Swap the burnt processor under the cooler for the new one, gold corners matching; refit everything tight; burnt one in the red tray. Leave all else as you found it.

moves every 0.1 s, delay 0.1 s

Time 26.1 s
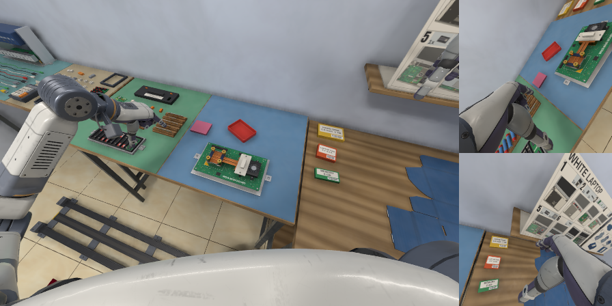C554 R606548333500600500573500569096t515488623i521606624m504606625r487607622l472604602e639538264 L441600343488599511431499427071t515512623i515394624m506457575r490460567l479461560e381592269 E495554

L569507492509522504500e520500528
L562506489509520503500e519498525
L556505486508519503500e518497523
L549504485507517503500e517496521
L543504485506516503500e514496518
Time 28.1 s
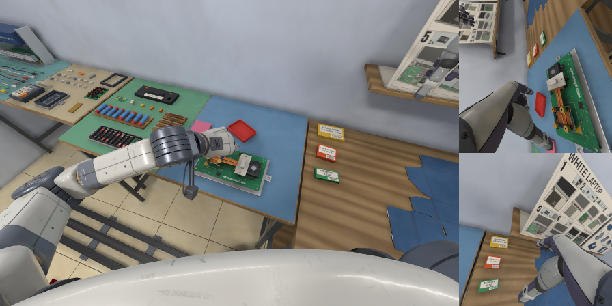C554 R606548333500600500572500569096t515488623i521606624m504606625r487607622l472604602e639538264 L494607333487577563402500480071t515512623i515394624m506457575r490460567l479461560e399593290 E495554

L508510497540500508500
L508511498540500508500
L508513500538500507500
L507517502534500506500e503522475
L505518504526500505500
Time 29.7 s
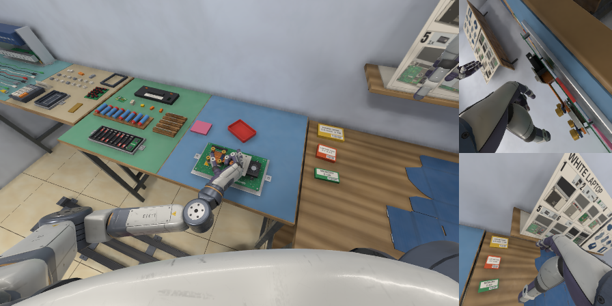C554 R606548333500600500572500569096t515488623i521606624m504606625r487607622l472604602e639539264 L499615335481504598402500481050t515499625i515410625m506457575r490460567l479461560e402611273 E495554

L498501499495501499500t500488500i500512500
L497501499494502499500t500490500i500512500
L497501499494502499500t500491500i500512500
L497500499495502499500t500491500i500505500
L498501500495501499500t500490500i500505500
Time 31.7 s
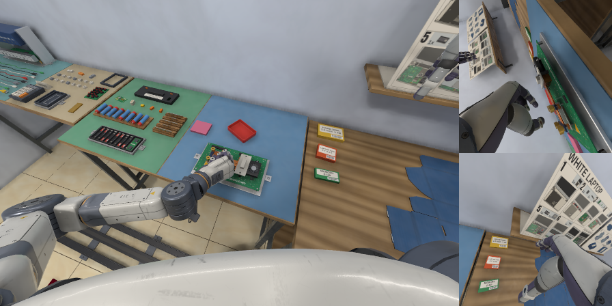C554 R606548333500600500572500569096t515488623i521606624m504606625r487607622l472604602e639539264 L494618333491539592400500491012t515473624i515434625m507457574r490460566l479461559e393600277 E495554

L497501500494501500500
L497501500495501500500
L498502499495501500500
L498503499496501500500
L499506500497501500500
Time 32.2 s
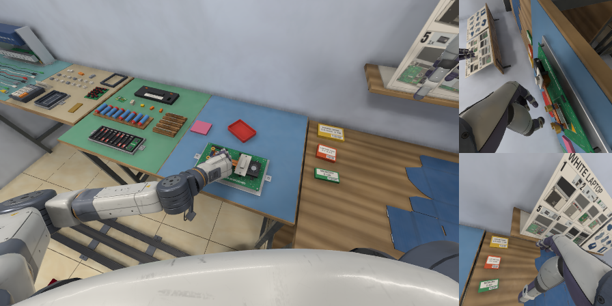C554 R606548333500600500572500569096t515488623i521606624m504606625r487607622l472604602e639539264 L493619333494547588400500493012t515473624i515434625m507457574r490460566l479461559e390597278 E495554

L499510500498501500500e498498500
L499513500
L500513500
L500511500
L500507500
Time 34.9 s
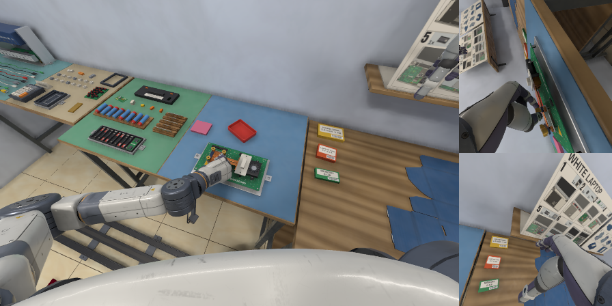C554 R606548333500600500572500569096t515488623i521606624m504606625r487607622l472604602e640538264 L493626333487550586401500486000t515462623i516440625m507456564r491459557l479459552e392599277 E495554

L507500502500470500500e553535506
L506500503500469500500t508455471i510544470m500499499r500499499l500499500
L504500507501469500500t505459473
L502500509501469501500t504462475i509540473r500499499
L500500509500471501500t504464477i508538476
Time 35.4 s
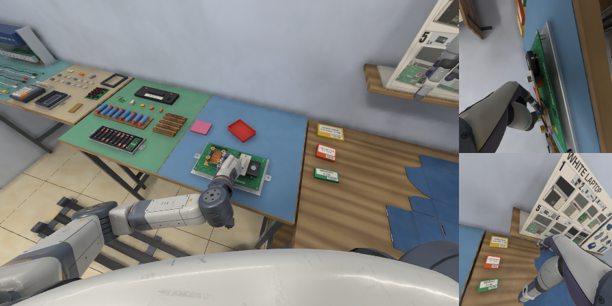C554 R605548333500600500573500569096t515488623i521606624m504606625r487607622l472604602e639539264 L494626332449550570419500441000t518458622i517444623m507455562r490458556l478458551e416616279 E495554

L498500507500480501500t503467480i507534480m500500501
Lt503471484i506529484r500500501l501501501
Lt501475487i504525487m500501502
Lt501480491i504520491m500501502r500500502
Lt500485494i502515494m500501503r500501502l500501502
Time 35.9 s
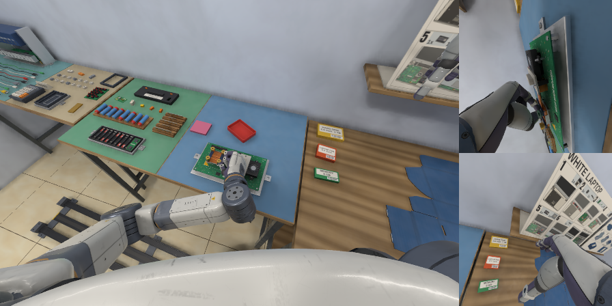C554 R605548333500600500572500569096t515488623i521606624m504606625r487607622l472604602e639538264 L495626332435550557434500425000t518458622i517446624m507455564r490458557l479459552e430620279 E495554

Lt500488495i502513495
Lt499498498i501503498m499501505r500502503
Lt498509501i499492501m499500504r500503504l501502503
Lt498514502i499488502m500500503r500501506l501501506
Lt497515502i498488502m500500502
Li498492501m500500502r500499503
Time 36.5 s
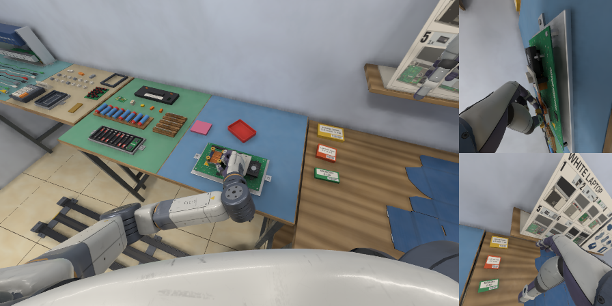C554 R606548333500600500572500569096t515488623i521606624m504606625r487607622l472604602e639538264 L494626333435550557434500425008t516469624i516436625m506456570r490461564l479461558e430620279 E495554

Lt499502500i499498500m500500502l500500501
Lt500499500i500501500m500500502
L500500499500503500500m500500502
L499500499500508500500m500500502e484495502
L497500499500519500500
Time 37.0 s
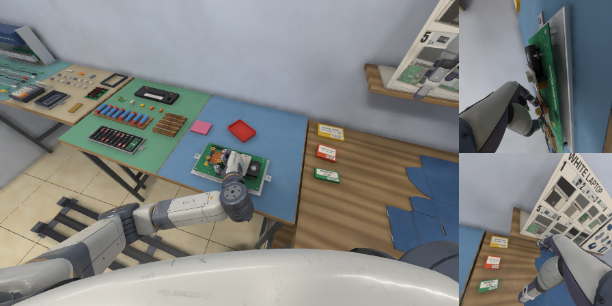C554 R606548333500600500572500569096t515488623i521606624m504606625r487607622l472604602e639538264 L493626333436550558433499426013t515473624i515433626m506457573r490460566l479461560e429620279 E495554

L495500498500531500500
L493501497500540500500
L493500497500543499500e420455495
L493500497499538499500
L495499498499528499500
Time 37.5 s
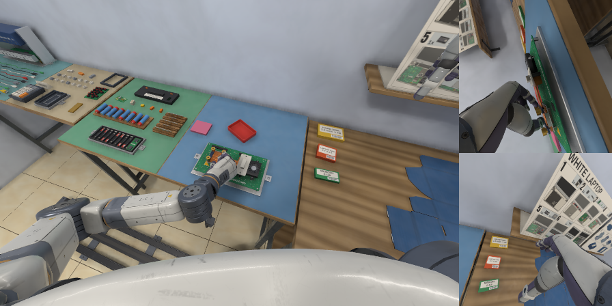C554 R606548333500600500572500569096t515488623i521606624m504606625r487607622l472604602e640539264 L493626333477549584403500474013t515473624i515433626m507457574r490460566l479461560e403608278 E495554

L498500499499517499500
hold
L500500500500502500500
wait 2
Lt500496500i500506500
hold
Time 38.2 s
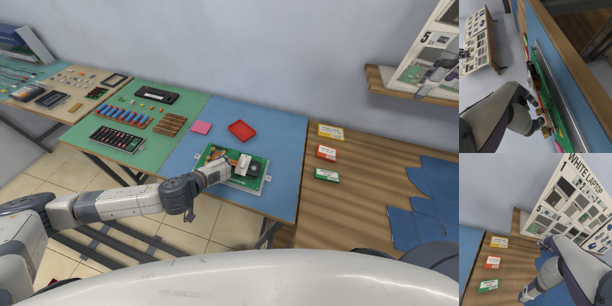C554 R606548333500600500572500569096t515488623i521606624m504606625r487607622l472604602e639538264 L493626333495550586400500494013t515473624i515433626m507457574r490460566l479461560e390598276 E495554

Lt500496500i501507499
Lt500496500i501507499
Lt500496500i500502500
Lt500496500i500501500
Lt501492498i502511497
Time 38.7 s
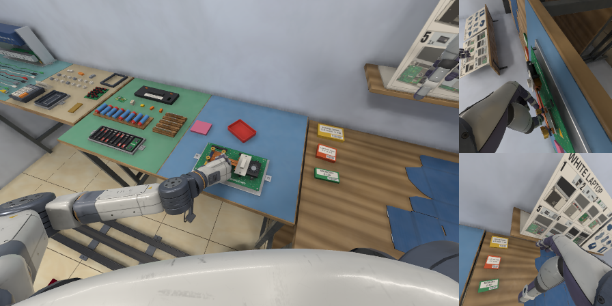C554 R606548333500600500572500569096t515488623i521606624m504606625r487607622l472604602e639538264 L493626333495550586400500494004t515467624i515440626m506457574r490460566l479461560e390598276 E495554

Lt503472488i506531485m500500497r500500498l500500498
Lt507456473i511546468r500500497
Lt508452467i512549461m500500497r500500497l501500497
Li513549461m500500497r500500497
Lm500500497r500500497l501499497
Lt507457470i513552460m500500497r500500497
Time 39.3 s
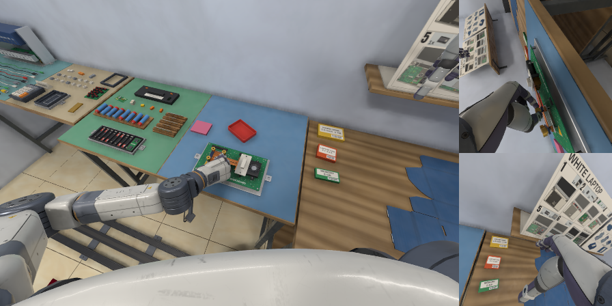C554 R606548333500600500572500569096t515488623i521606624m504606625r487607622l472604602e640538264 L492626333495550586400500494000t516461622i515438625m507456570r490460562l479461556e390598276 E495554

Li513553460m500500497r500500497l500500498
Lt506458471m500500497r500499497l500500498
L503500500500499500500
L505500500500490500500m500500497r500499498l500499498
L507500500500479500500
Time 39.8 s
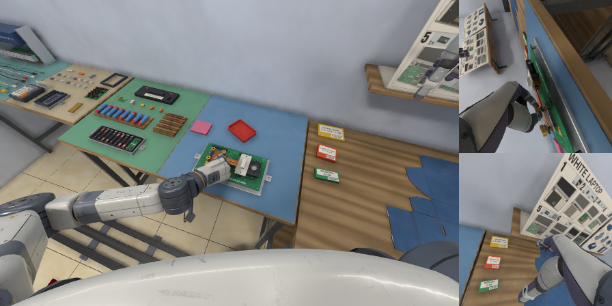C554 R606548333500600500572500569096t515488623i521606624m504606625r487607622l472604602e640538264 L492626333493550586400500492000t515461622i515438625m507456566r491459558l479460553e390598276 E495554

L508499501500472500500
L508499502500470500500t508457471m500499498r499499499l500499499
L507499503500470500500e556531506
L506499503501470500500e557525507
L506500504501470501500
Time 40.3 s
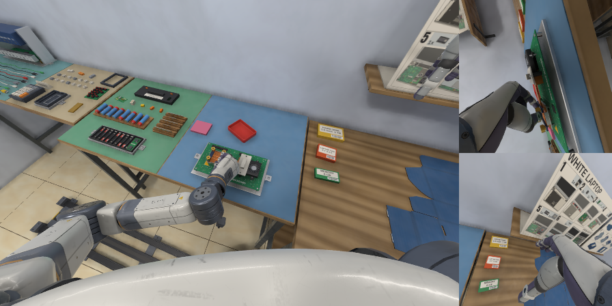C554 R606548333500600500573500569096t515488623i521606624m504606625r487607622l472604602e640538264 L493626333456551574414500449000t515461623i516439625m507455562r490458556l478458551e410613278 E495554

L506500504500471501500
L504500503500481500500
hold
hold
hold
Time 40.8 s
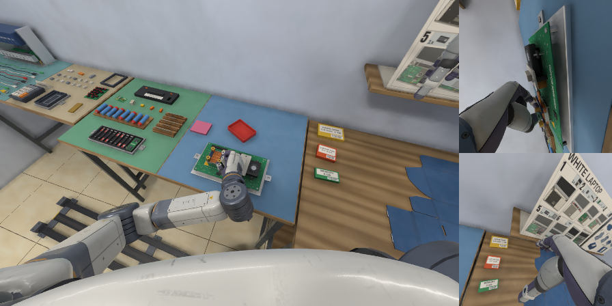C554 R606548333500600500572500569096t515488623i521606624m504606625r487607622l472604602e639538264 L493626333435550557434500424000t515461622i515439625m507455562r490458556l478458551e429620279 E495554

hold
Lt503476489i506531486r500499500
Lt500499500i500501500r500500499
Lt500502500i500497500r500501500
Lt500502499i500495500r500501500
Lt500507500i500494500m500500502r500501502l500501501
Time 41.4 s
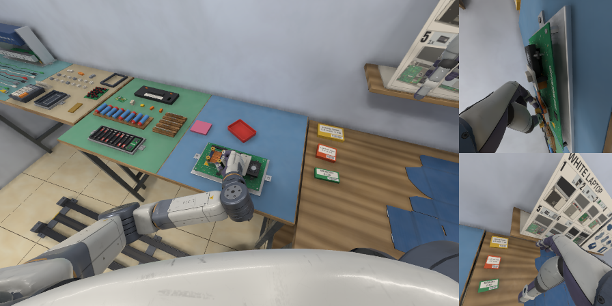C554 R606548333500600500572500569096t515488623i521606624m504606625r487607622l472604602e639538264 L493626333435550557434500425004t515465623i515437625m507455562r490459556l478458551e430620279 E495554

Lt500509500m500501506r500501504l501503503
Lt500507501i499500500m499500507r500501507l500502505
Lt500503501m499500506l500501503
L500497500t500500501m500500503l500500502
L500494500i500501500m500500502r500500502l501500502
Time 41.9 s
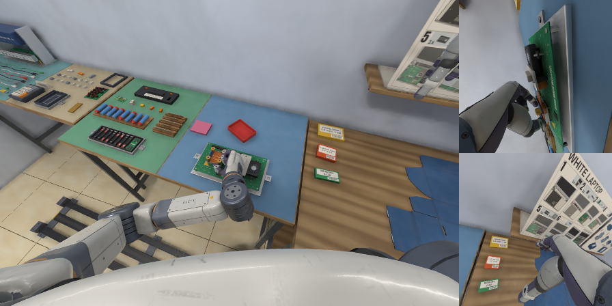C554 R606548333500600500572500569096t515488623i521606624m504606625r487607622l472604602e639538264 L493626333435550557434500425014t515474624i515433625m506456570r490460563l478461556e430620279 E495554

L500489500497502498500m500500502r500500502
L499485500493507493500m500500502r500500502l500500502
L497484500486514488500t501496499i501503499m500500503l500500502
L495488501479521483500t501486497i502513497m500500501r500499499l500499500
L494491502474525481500t501494499i501505499m500500501r500499500l501500501e461491493
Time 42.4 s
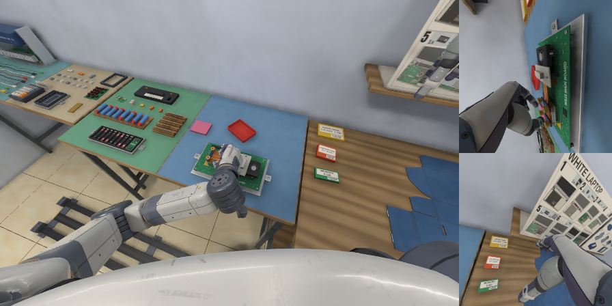C554 R606548333500600500572500569096t515488623i521606624m504606625r487607622l472604602e639538264 L493620333448564557425499434009t515470624i516435625m506456573r490460565l478461559e426619280 E495554

L494494502472526482500t501485496i502514496m500500498r500500498l501500499
L495495503470526484500t499508502i498493502m500500501r500500501l500500501
L496496504469526487500m500500502l500500501
L497496505468529490500i498490503
L497496506468533493500e503478527
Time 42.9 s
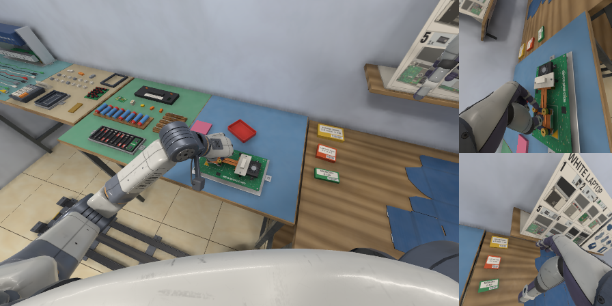C554 R606548333500600500572500569096t515488623i521606624m504606625r487607622l472604602e640539264 L493619334487593535405498469005t515467624i515438625m506456574r490460565l479461559e411611281 E495554

L498497505474541498500i500499500e515479532
L500498503482549501500
L501499501491554502500
L501500500497557501500e524467535
L501500499499559500500e518454537
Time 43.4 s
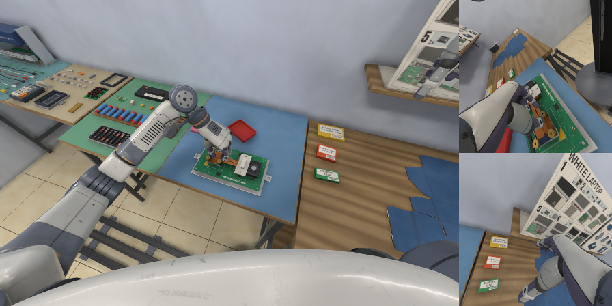C554 R606548333500600500573500569096t515488623i521606624m504606625r487607622l472604602e639538264 L492618334500600500413500549011t515472625i515435625m506456575r490459566l479461559e417600296 E495554

L500500500500558500500e516442538
L500500500500558500500e520438534
L500501500500558500500e527440528
L500500500499559500500e533440523
L500500500499558500500e535442517
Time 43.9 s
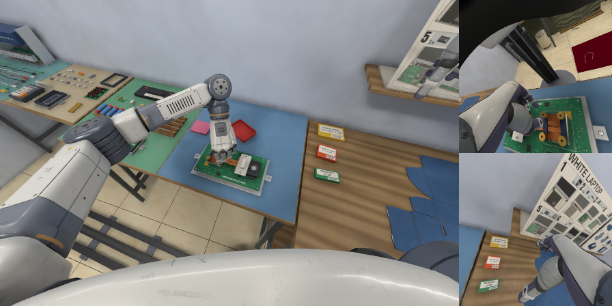C554 R606548333500600500572500569096t515488623i521606624m504606625r487607622l472604602e639538264 L493618334500600501494499600011t515472625i515435625m506456575r490459566l479461559e427574313 E495554

L500500500500556500500e533443511
L500501500500553500500e529460506
L499501500500542500500
L500501500499528500500
L500500501500515500500e505494500
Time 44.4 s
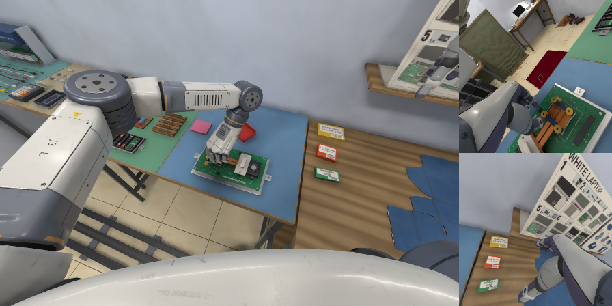C554 R606548333500600500573500569096t515488623i521606624m504606625r487607622l472604602e639538264 L492617334500600500571500571011t515472625i515435625m506456575r490459566l479461559e441551318 E495554

hold
L500500500500501500500
L500501499
hold
L500502500
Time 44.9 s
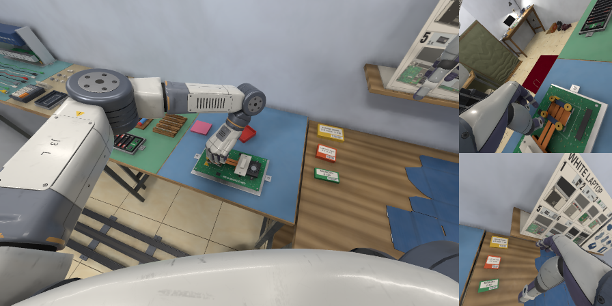C554 R606549333500600500572500569096t515488623i521606624m504606625r487607622l472604602e639539264 L493618334500600500577500564011t515472625i515435625m506456575r490459566l479461559e443551318 E495554

L500504501
L500508501
L500513501
L500515500
L500513500
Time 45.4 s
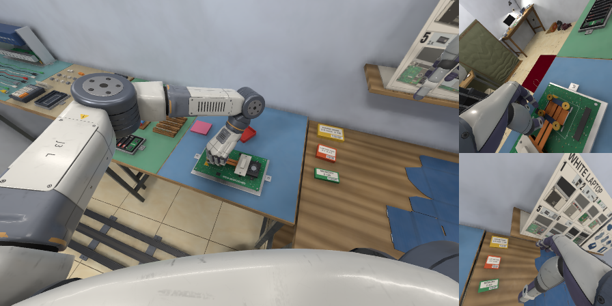C554 R606548333500600500572500569096t515488623i521606624m504606625r487607622l472604602e639539264 L492622334500600500577500564011t515472625i515435625m506456575r490459566l479461559e443553318 E495554

L499508500t500494500i500504500
L499504500
Lt500494500i500505500
Lt500500499i500505500
Lt500500499i500505500
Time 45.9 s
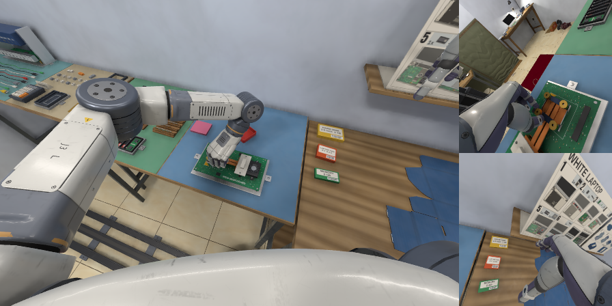C554 R606549333500600500572500569096t515488623i521606624m504606625r487607622l472604602e639539264 L492625334500600500577500564005t515468625i515440626m506456575r490459566l479461559e444555318 E495554

Lt501494499i501503499
Lt501489498i501506498m500500498r500500498l500500499
Lt502485496i502509496m500500497r500500497l500500497
L500500500500489500500i501510496m500500497r500500497l501500497
L500500500500465500500m500500497r500500497e489507499
L499500500500445500500t501487496m500500497r500500497l501499498
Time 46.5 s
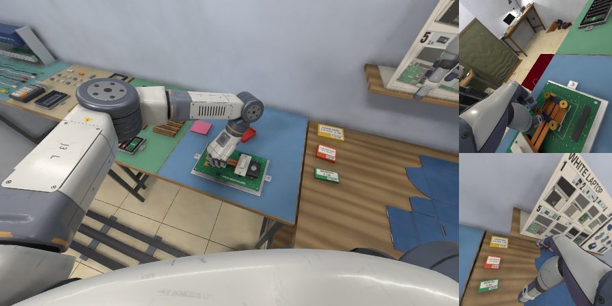C554 R606549333500600500572500569096t515488623i521606624m504606625r487607622l472604602e639539264 L492625334500600500574500567003t515467625i516441625m507456572r490459563l479461557e443555318 E495554

L499500500500436500500t504487496m500500497r500500497l500500498e468510497
L499500500500434500500t508487497m500500497r500500497l500500498
L498500501500433500500t512488497m500500497l500500498e450506491
L497500501500433500500t512491498m500500497r500499497l500499498
L496500501500433499500e441500482
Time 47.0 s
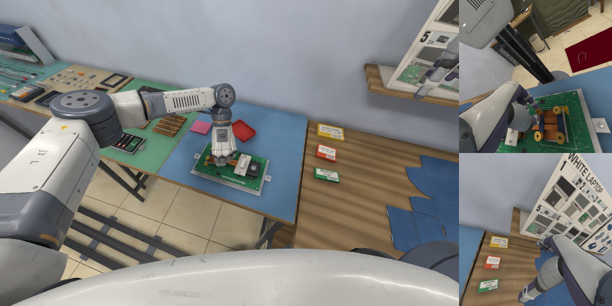C554 R605548333500600500572500569096t515488623i521606624m504606625r487607622l472604602e639538264 L493625334500600500482500598000t509464623i516442625m507456567r490460559l479460554e427560316 E495554

L496500499500434499500m500500497l500499498e440496477
L496500499500435499500r499499499e447489477
L497500497500441499500e457483479
L498500497500452499500e473475486
L499500496500462499500
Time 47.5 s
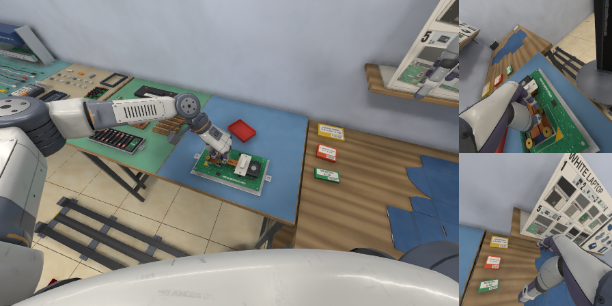C554 R606548333500600500572500569096t515488623i521606624m504606625r487607622l472604602e639538264 L493625335499600501404499529000t513463624i516440625m507456564r490458556l478459551e402556306 E495554

L499500496500466500500e495467496
L500500496500468500500e499464498
L500500495500470499500t507491497m500499499r500499499l500499500e502475499
L501500495499472499500e495500497
L501501495499473499500e490522495
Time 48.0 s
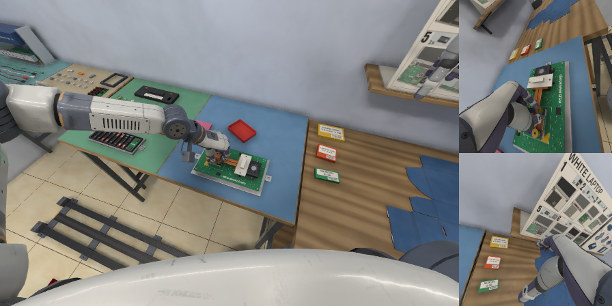C554 R605548333500600500572500569096t515488623i521606624m504606625r487607622l472604602e639538263 L492625335499600501404499470001t514464624i516440625m507455563r490458556l478459551e399542303 E495554

L501500496500472500500e491530496
Re500501500 L501500495500467500500e497530498
L502500496500459500500e506530503
L503500497500451500500e518529510
L503501497500444500500
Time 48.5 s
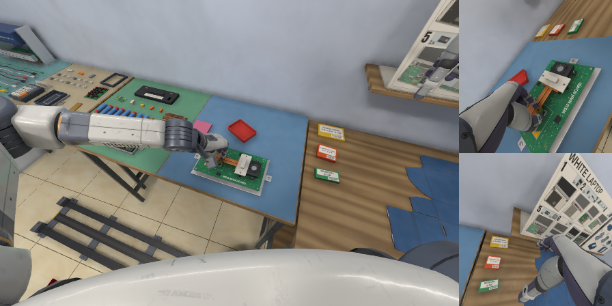C554 R606548333500600500572500569096t515488623i521606624m504606625r487607622l472604602e640538264 L492625335500600499434499425001t515464624i516440625m507455563r490457556l478458551e397553302 E495554

L503501498501438500500e545526522
L504500498501435500500
L504500499500434501500e560523521
L504500499500434501500e562502521
L504500500500434501500e561478520
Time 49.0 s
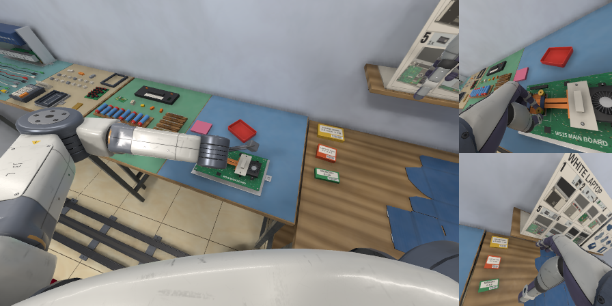C554 R606548333500600500573500569096t515488623i521606624m504606625r487607622l472604602e640538264 L492625334501600499530499405001t515465624i516442625m507455562r490457556l478458551e416566311 E495554

L504500501500434501500e559461517
L503499502500438501500t504492498i501507498e550459511
L502499503501459501500t501497499i500503499e532473505
L501499503500482501500t500501500i500499500
L500500502500496500500t502503500i500497500
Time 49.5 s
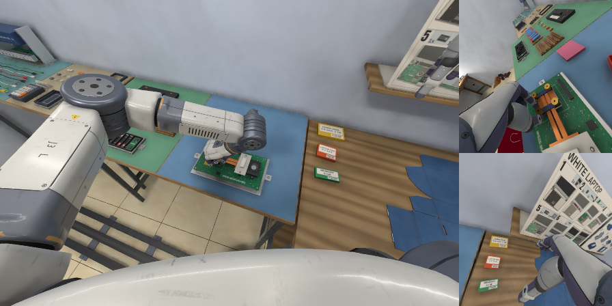C554 R605548333500600500573500569096t515488623i521606624m504606625r487607622l472604602e639538264 L492624334500600500597500474002t514465624i516441625m507455562r490457556l478458551e439552318 E495554

L500500502t502504500i500497500
hold
hold
Lm500500501r500500501
Lt500501500m500500502r500501502l500500503
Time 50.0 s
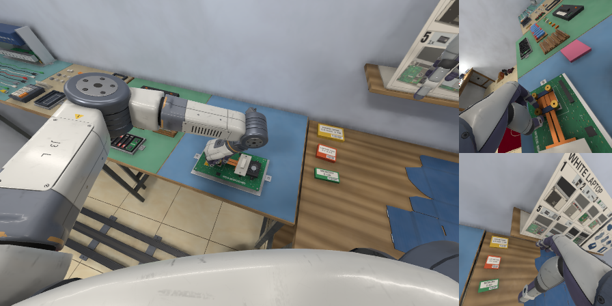C554 R606548333500600500572500569096t515488623i521606624m504606625r487607622l472604602e639538264 L492625334500600500597500477008t515470624i516437625m507455562r490457556l478458551e440552318 E495554

Li499499500m500501507r500502506l501502505
Lm500501504r500501504l501502506
Li500499500m499501507
Lr500502503
Lm500500505r500502503l500500502
